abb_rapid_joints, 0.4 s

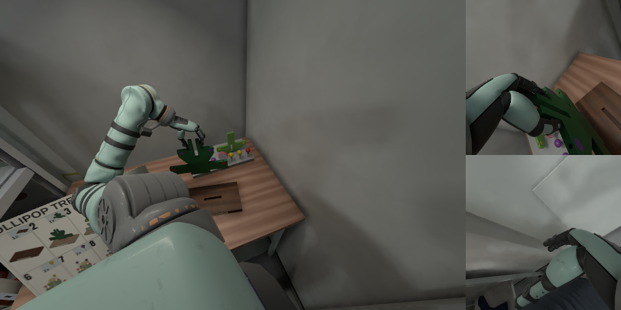R joints -55 35 -9 132 63 -23 77, 166 -224 56, 44 86 -27, 55 -50 -67, 81, tips 13 -10 103, 18 89 104, 3 90 105. L joints -35 47 73 126 140 -118 11, 173 501 302, 5 0 -100, -92 39 -5, 30, tips 13 -16 105, 18 -62 106, 3 -54 104. Torso joints 314. Base. Head 56 42. Camera 65 70 647, 38 61 -69, 83 -56 -5
T_ROB_R: MoveAbsJ [-55.5,34.5,-8.9,131.6,63.1,-23.2,77.3], vmax, fine, tool0;
T_ROB_R: g_MoveTo 80.6;
T_ROB_R: Set_thumb [12.6,-10.3,103.3];
T_ROB_R: Set_index [17.8,89.0,104.3];
T_ROB_R: Set_middle [3.4,89.6,105.3];
T_ROB_L: MoveAbsJ [-35.0,46.9,72.8,125.6,139.8,-117.6,10.6], vmax, fine, tool0;
T_ROB_L: g_MoveTo 29.7;
T_ROB_L: Set_thumb [12.8,-15.9,104.6];
T_ROB_L: Set_index [17.8,-62.4,105.8];
T_ROB_L: Set_middle [3.4,-54.0,103.9];
Set_torso [313.6];
Set_base [0.0,0.0,0.0];
Set_head [55.9,42.1];

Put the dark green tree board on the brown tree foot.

T_ROB_R: MoveAbsJ [-55.4,34.6,-8.9,131.6,63.2,-23.2,77.3], vmax, fine, tool0;
T_ROB_L: MoveAbsJ [-30.5,29.9,61.8,135.1,128.1,-118.4,5.2], vmax, fine, tool0;
T_ROB_L: g_MoveTo 15.3;
T_ROB_L: Set_thumb [14.5,-25.7,103.4];
T_ROB_L: Set_index [17.1,-51.8,104.0];
T_ROB_L: Set_middle [3.4,-55.0,104.7];
